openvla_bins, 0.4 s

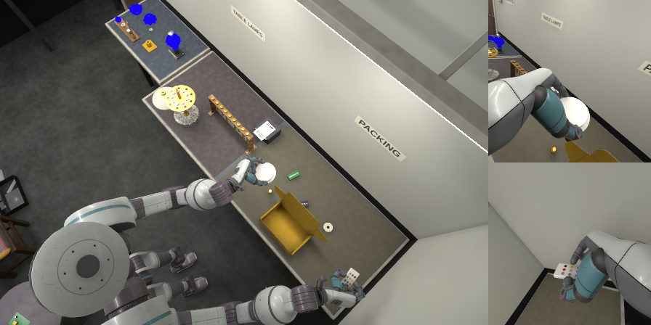R 428 467 1221, 52 -35 78, 76 61 -24, 20, tips 25 28 134, 26 83 135, 9 55 83. L 86 43 1395, 80 14 58, 9 93 -35, 55, tips 23 -5 154, 21 -106 155, 9 -55 79. Base. Camera 1711, -2 -35 -94

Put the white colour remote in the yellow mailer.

128 128 128 128 128 128 38 128 128 128 128 128 128 128 128 128 124 198 150 127 127 128 85 128 128 128 128 128 128 128 128 128 128 128 128
